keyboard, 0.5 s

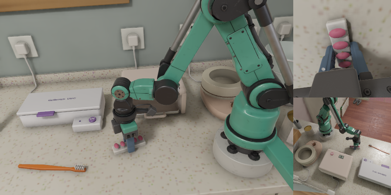R -70 446 412, -1 100 0, -37 0 93, 24. Camera 461, -3 58 81, 100 5 0

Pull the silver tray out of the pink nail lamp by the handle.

> a8 r11 s18 x6
